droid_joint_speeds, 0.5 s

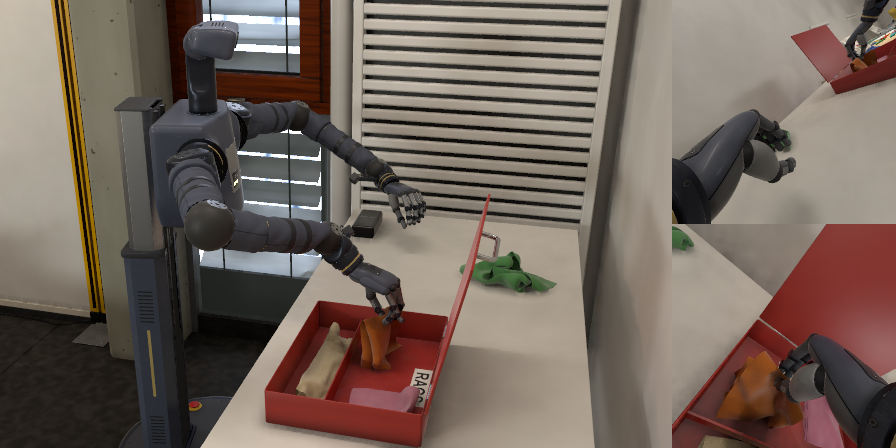R joints 101 75 -123 123 30 -55 85, 513 -344 907, 16 -3 -99, 97 -19 16, 0, tips 15 38 124, 20 53 125, 4 52 125, -12 48 122, -27 88 110. L joints 74 64 -101 90 3 29 75, 572 218 903, 25 -53 -81, -50 64 -58, 18, tips 15 -30 124, 21 -63 126, 4 -63 125, -12 -64 122, -28 -66 109. Torso joints 681. Base. Camera 482 -1881 1747, -5 92 -38, 100 6 0

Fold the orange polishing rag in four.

[-0.10, -0.15, 0.01, -0.25, 0.04, 0.14, 0.00, 1.00, 0.000, 0.000, 0.000, 0.000, 0.000, 0.000, 0.000, 0.000, 0.000, 0.000, 0.000, 0.000, 0.000, 0.000, 0.000, 0.00, 0.00, 0.00, 0.00, 0.00, 0.00, 0.00, 0.82, 0.000, 0.000, 0.000, 0.000, 0.000, 0.000, 0.000, 0.000, 0.000, 0.000, 0.000, 0.000, 0.000, 0.000, 0.000, 0.000, 0.000, 0.000, 0.000]
